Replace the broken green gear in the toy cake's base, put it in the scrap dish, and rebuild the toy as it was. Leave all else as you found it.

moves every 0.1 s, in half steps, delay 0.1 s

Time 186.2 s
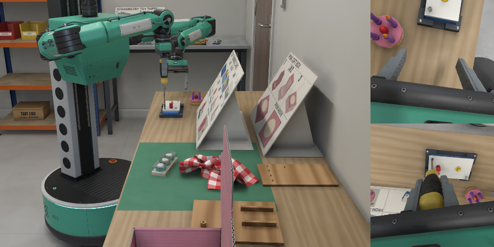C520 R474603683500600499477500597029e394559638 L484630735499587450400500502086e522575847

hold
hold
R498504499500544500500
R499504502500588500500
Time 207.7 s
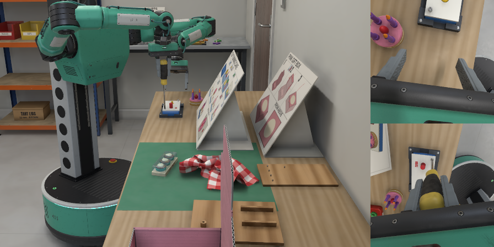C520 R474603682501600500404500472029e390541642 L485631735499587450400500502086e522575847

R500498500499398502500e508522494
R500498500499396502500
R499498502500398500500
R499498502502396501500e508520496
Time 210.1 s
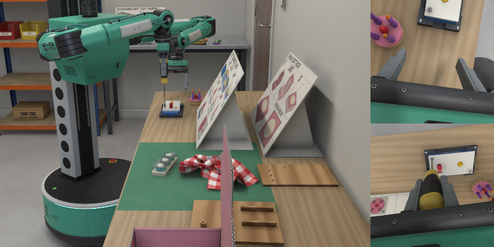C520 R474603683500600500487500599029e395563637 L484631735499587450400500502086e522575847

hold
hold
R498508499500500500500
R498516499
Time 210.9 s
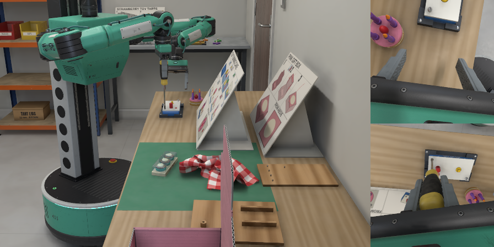C520 R474604683500600499477501597029e395564637 L484631735499587450400500502086e522575847

R499506502500588500500e501492503
R499506502500606500500
R499506502500606500500
R500506500500606500500e499488502
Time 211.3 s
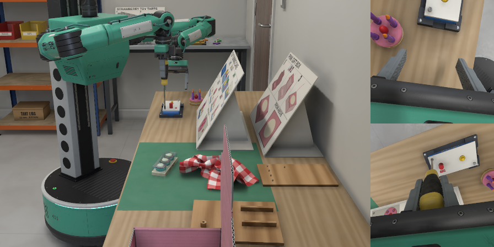C520 R474604683500600500527500596029e395562637 L484631735499587450400500502086e522575847

R500506500500606500500
R498506499498608499500
R498506499498606499500e499492502
R498506499500606500500
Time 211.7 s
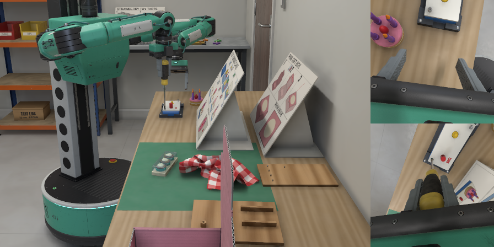C520 R474604683500600500587500549029e394559638 L484631735499587450400500502086e522575847

R499506497500606500500e499488502
R498506499498608499500
R498506499498608499500
R498506499498606499500e499486504
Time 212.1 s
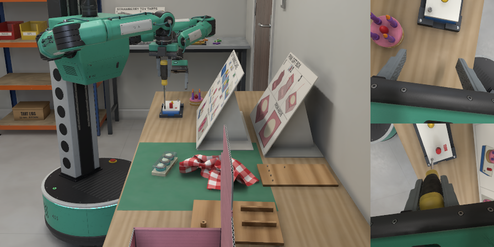C520 R474604683500600500596500473029e394556638 L484631735499587450400500502086e522575847

R497506497500608500500
R497506497500608500500
R496506499498608499500e499486504
R496506499498608499500
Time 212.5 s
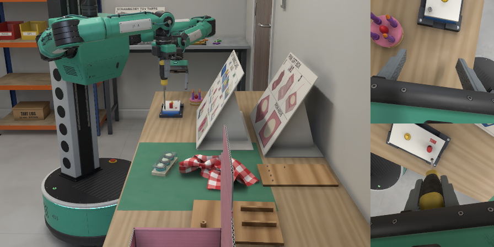C520 R474604683500600501550500413029e393553639 L484631735499587450400500502086e522575847

R496506499498606499500e499484504
R496506499500606500500
R496506499500602500500e500484506
R496506499500564500500
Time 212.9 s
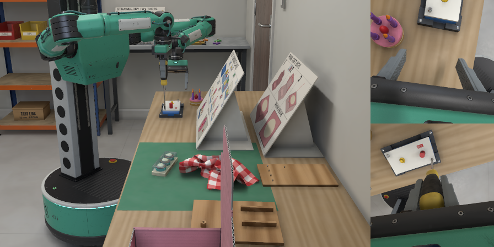C520 R474604682501600500474500403029e392549639 L484630735499587450400500502086e522575847

R496506499499524502500
hold
hold
R496506501500532500500
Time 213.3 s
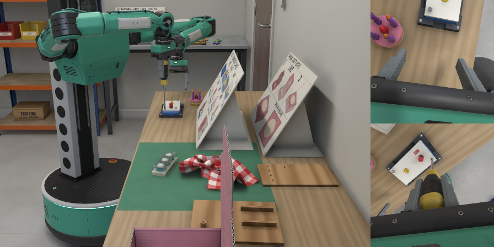C520 R474604682500600500448501415029e391548640 L484631735499587450400500502086e522575847

R496506501498564499500
R496506501500576500500e504484508
R496506501499574502500
R496506501499548502500
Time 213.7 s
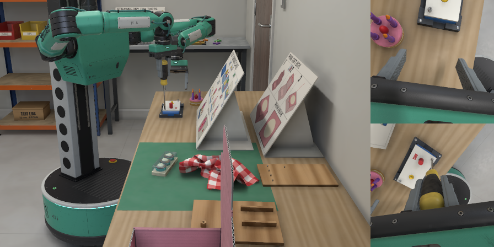C520 R474604682501600500421501439029e391546640 L484631735499587450400500502086e522575847

R496506501500520500500
hold
hold
R498506499499534502500
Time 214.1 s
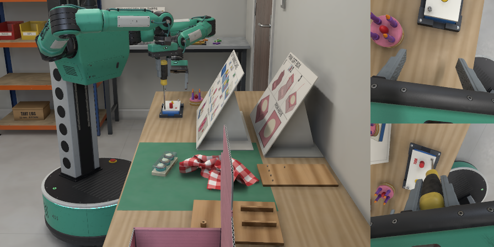C520 R474604682501600500410501457029e390544641 L484631735499587450400500502086e522575847

R498506499499566502500
R496506501500578500500e502486507
R496506501500574500500
R496506501500548500500
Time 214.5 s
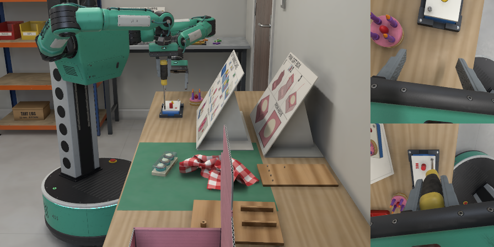C520 R474604683500600500400500492029e391542642 L484631735499587450400500502086e522575847

hold
hold
hold
R498502499500496500500
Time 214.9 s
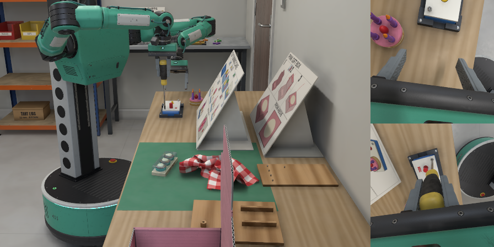C520 R474604683501600500401501511029e390541642 L484631735499587450400500502086e522575847

R498498499500490500500
R498492499500492500500
R497484501500490500500
R499478504500456500500
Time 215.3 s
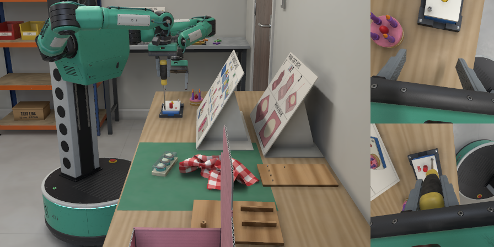C520 R474604682500600500400500507029e390541642 L485631735499587450400500502086e522575847

R500478506500416500500e508508501
R502478507501398503500e510510501
R503476509501394503500e513514500
R504480512500394500500e516516501
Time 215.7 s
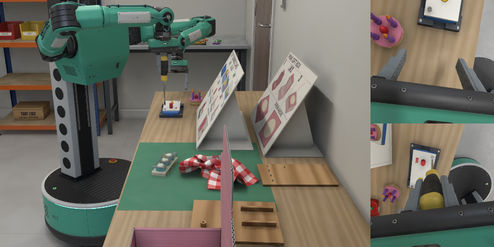C520 R474599683500600500410500457029e391542642 L484631735499587450400500502086e522575847

R507484517500392500500e520518502
R512492527500394500500e529520508
R516496535500394500500e534518511
R515498539500394500500e535518514
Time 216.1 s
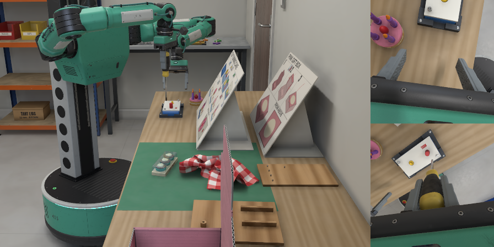C520 R476596687500600500468500405029e395545643 L484631735499587450400500502086e522575847

R515498539500394500500e535516516
R515498539502394501500e535520516
R515498539502394501500e537522516
R515498539500394500500e536520518
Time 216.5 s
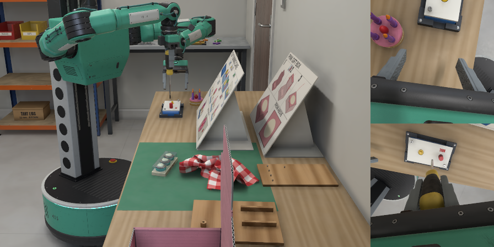C520 R480596695500600500545500411029e402549646 L484631735499587450400500502086e522575847

R513500538500394500500e532518517
R513498536500392500500e534516520
R512500533500394500500e532518519
R509500530500394500500e527520515
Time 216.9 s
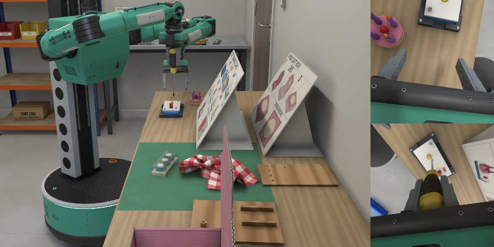C520 R484596703500600500595500469029e409552650 L485631735499587450400500502086e522575847

R506502525500394500500e523518514
R506502521502394501500e520520511
R506504519502394501500e518520510
R503504516501394498500e518520510
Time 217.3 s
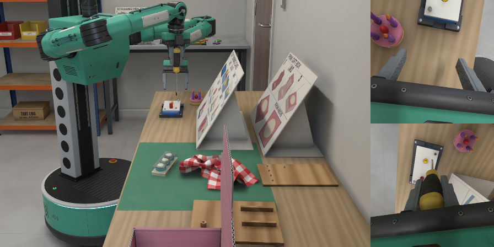C520 R486597709499600500589501546029e415556653 L485631735499587450400500502086e522575847

R501506511501394498500e509522503
R498510506500394500500e509522503
R496512501500394500500e506522500
R496512501500394500500e506522500
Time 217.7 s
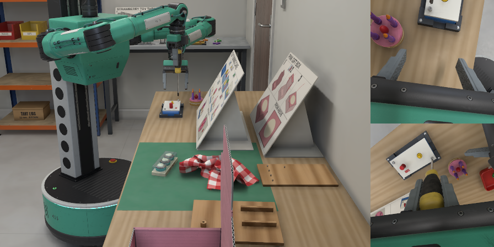C520 R487599712500600500530500596029e417560654 L485631735499587450400500502086e522575847

R496510499500402500500e504520499
R496506501502438501500e506514502
R497500501502478501500
R498496499500496500500
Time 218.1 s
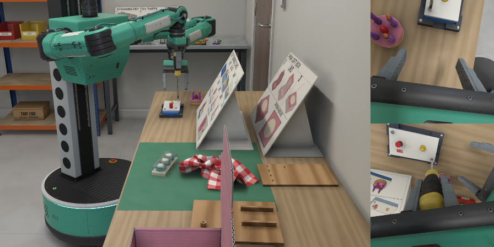C520 R487602712500600500465500594029e418564653 L485631735499587450400500502086e522575847

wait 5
R496498499
hold
hold
hold
R498498499
R500502500
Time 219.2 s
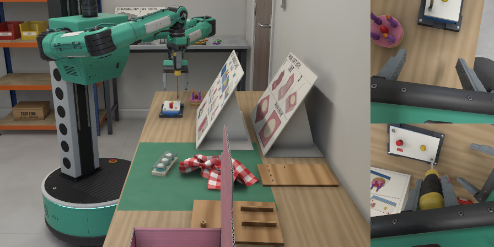C520 R487601712500600500463500593029e417564653 L485631735499587450400500502086e522575847

R498508499
R498514499
R498510499
hold
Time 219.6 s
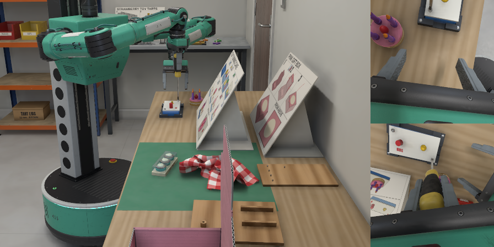C520 R487603712500600500463500593029e418565653 L484631735499587450400500502086e522575847

hold
R498506499500542500500
R498506499500586500500e498496499
R498506499501604498500
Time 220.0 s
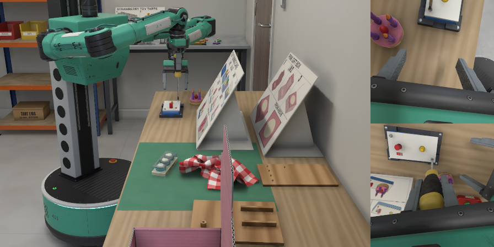C520 R487603712500600500483500599029e418565653 L485631735499587450400500502086e522575847

R498504499499606497500
R498504499498608499500e496490499
R498504499498608499500
R498504499498606499500
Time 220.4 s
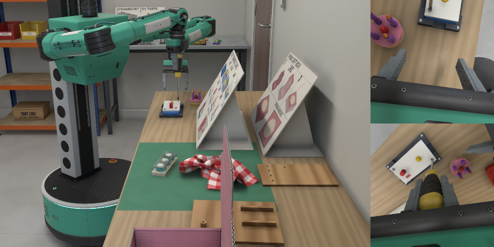C520 R487603712500600500558500582029e417562653 L485631735499587450400500502086e522575847

R499504497498606499500e497488501
R499504497500608500500
R499504497500608500500
R499504497498606499500e497486501
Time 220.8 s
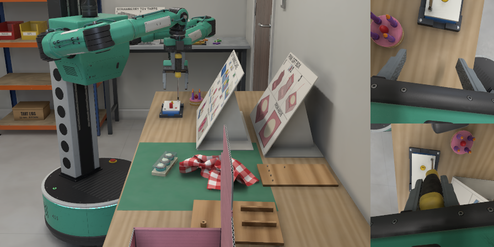C520 R488603712500600501599500517029e416560653 L484631735499587450400500502086e522575847

R497504497498606499500
R497504497498608499500e496484501
R497504497500606500500
R497504497500606500500
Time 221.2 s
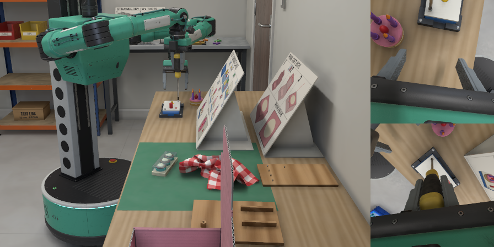C520 R488603711500600500582500443029e416556654 L484631735499587450400500502086e522575847

R497504497500608500500e499484504
R497504497500608500500
R494506498498608499500
R494506498498606499500e496480505
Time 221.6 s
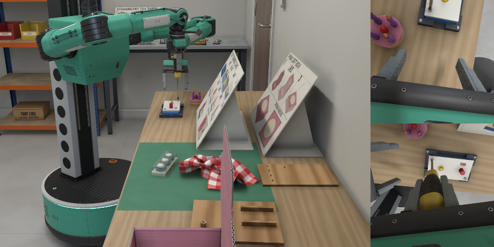C520 R488603711501600501517500401029e415553654 L484631735499587450400500502086e522575847

R496506499500606500500
R496506499499606502500
R496506499500606500500e498480506
R494506498500608500500
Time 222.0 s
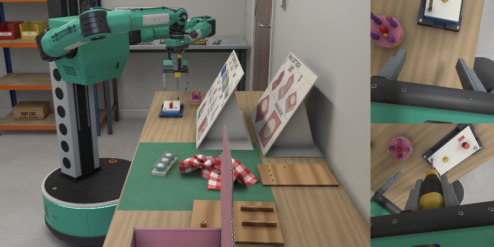C520 R487603711501600500442500418029e414548655 L485631735499587450400500502086e522575847

R494504498500600500500
R496496499500560500500
R496486499499510502500e500490506
R496486499499456502500e501500503
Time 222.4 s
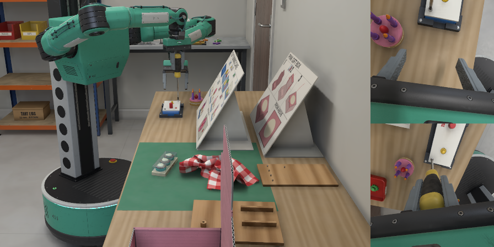C520 R487603711500600500408500460029e413544656 L485631735499587450400500502086e522575847

R498490499500416500500e507516498
R498498499500398500500e505526491
R498498499500396500500
R498498499500396500500
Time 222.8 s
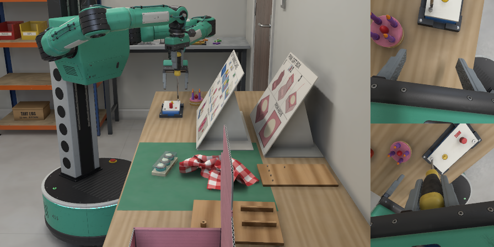C520 R487602711500600500448500415029e413546655 L485631735499587450400500502086e522575847

R499498502502396501500e506524496
R497498501500396500500
R497498501500396500500
R498498499499396502500e505520497
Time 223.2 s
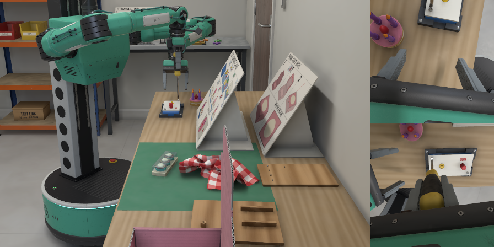C520 R487601711501600500522500402029e414551654 L485631735499587450400500502086e522575847

R498498499499396502500
R499498502500396500500e506518500
R497500501500396500500
R497498501500394500500e504516499
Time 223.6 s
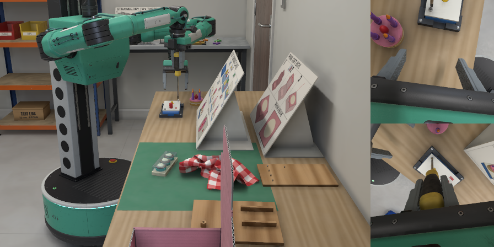C520 R488602711500600500584500446029e416555654 L485631735499587450400500502086e522575847

R497496501500394500500
R496498501500396500500
R496498501502396501500e504516499
R496498501502394501500
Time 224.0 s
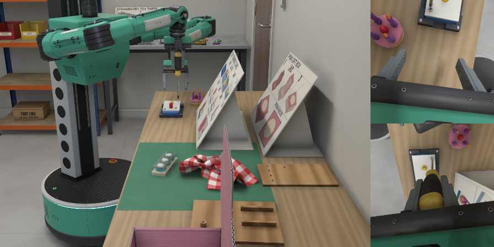C520 R488602711500600500598500520029e416559654 L485631735499587450400500502086e522575847

R496498501500394500500
R496498501500396500500e506514502
R497498501500396500500
R497498501500394500500e504510501
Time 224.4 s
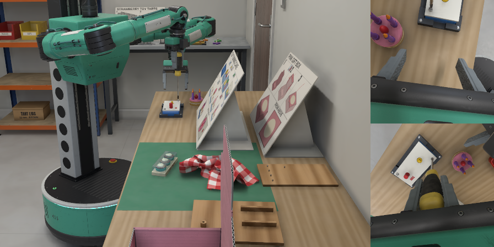C520 R487601712500600500555500583029e417562653 L485631735499587450400500502086e522575847

R496498499500394500500
R496498499500396500500
R496498499500404500500e501512498
R496498501500440500500
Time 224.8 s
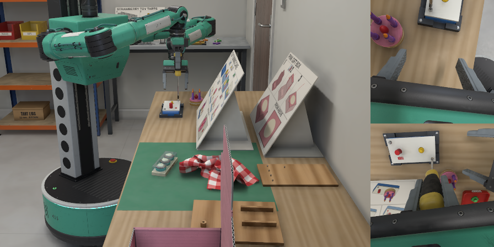C520 R487602712500600500481500598029e418564653 L485631735499587450400500502086e522575847

R496498501500478500500
hold
hold
R498508499500500500500
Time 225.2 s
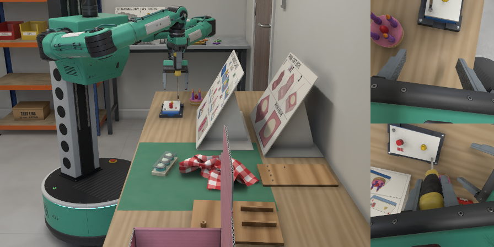C520 R487602712500600499463501593029e418565653 L485631735499587450400500502086e522575847

R496516499
R496512499
hold
hold
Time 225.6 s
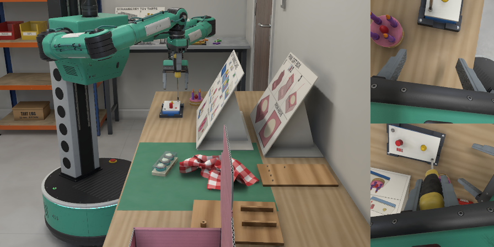C520 R487603712500600499463501593029e418566653 L484631735499587450400500502086e522575847

R498504499500544500500
R498504499500586500500e498496499
R498504499500604500500
R500504500500608500500e501492503
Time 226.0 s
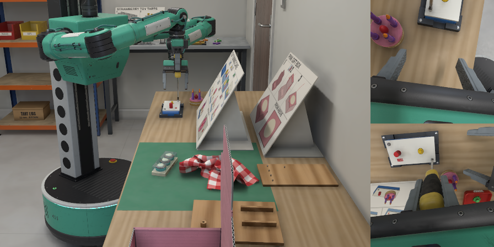C520 R487603712500600500502500600029e418565653 L485631735499587450400500502086e522575847

R500504500500608500500
R498504499500608500500e496490499
R498504499498608499500
R498506499498606499500
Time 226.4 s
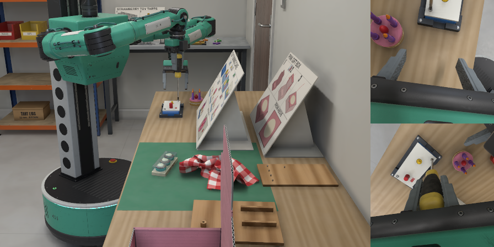C520 R487603712500600500573500569029e417563653 L484631735499587450400500502086e522575847

R499506497500606500500e498494499
R497504497500608500500
R497504497500608500500e494488498
R497506497498608499500
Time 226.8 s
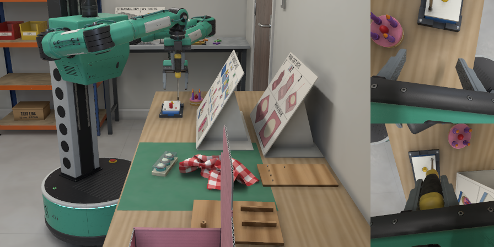C520 R487603711500600501600500498029e417560653 L484631735499587450400500502086e522575847

R497506497498608499500
R497506497500606500500e497486501
R497506497499606502500
R497506497499608502500
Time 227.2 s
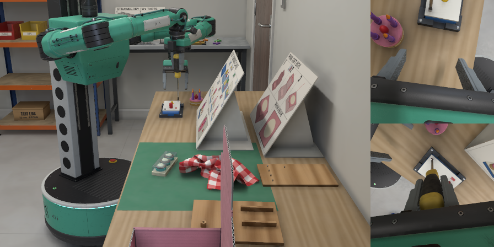C520 R488603711501600501562500421029e415556653 L484631735499587450400500502086e522575847

R496506499497608501500e499486504
R496506499500606500500
R494506498500608500500
R494506498500608500500e497484503
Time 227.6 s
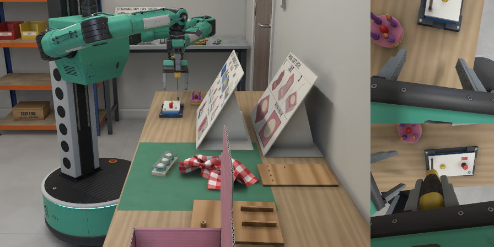C520 R487603711501600500488500401029e414553654 L484631735499587450400500502086e522575847

R496506499500608500500
R496506499499606502500e496480505
R496506499500606500500
R496504501500600500500
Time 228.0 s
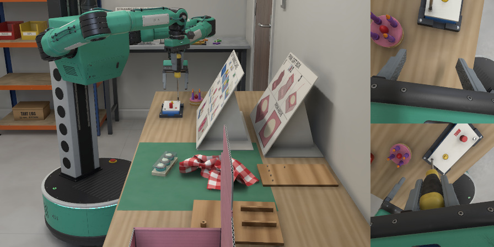C520 R487603711501600500428501431029e414549654 L484631735499587450400500502086e522575847

R496496501500560500500
R496488499499510502500
R496486499500458500500e502502501
R498490499500418500500e503512497
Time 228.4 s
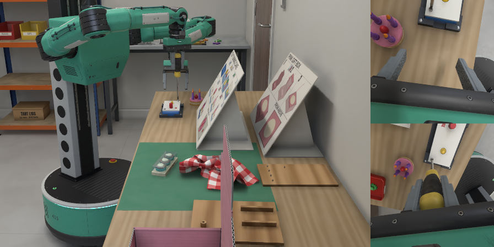C520 R487602711500600500411500455029e413546655 L485631735499587450400500502086e522575847

R498496499500398500500e506522496
R498498499501396503500
R498498499501396503500e506524496
R498498499500394500500
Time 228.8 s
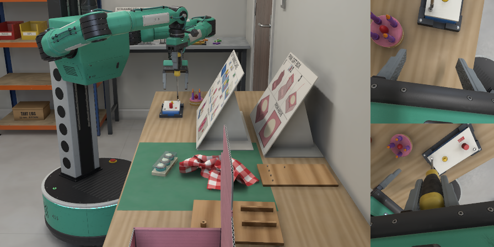C520 R487602711500600500465500406029e414550654 L485631735499587450400500502086e522575847

R497498501500396500500
R498498499500396500500e505520497
R500498500500396500500
R497498501500396500500
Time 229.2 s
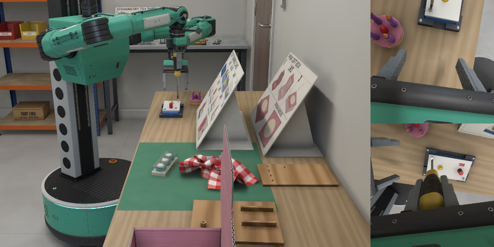C520 R487602711500600500541500409029e415554654 L485631735499587450400500502086e522575847

R497498501500396500500e504516499
R497498501500394500500
R497498501500396500500
R497498501500396500500e504516499
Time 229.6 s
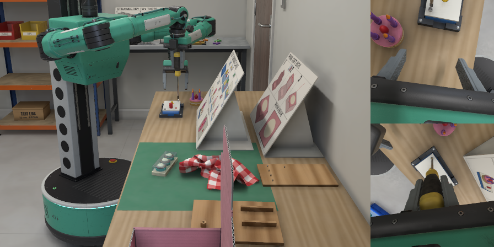C520 R487602711500600500593500464029e416558653 L485631735499587450400500502086e522575847

R496498501500396500500
R496498501500396500500
R496498501500396500500e506514502
R497498501500396500500
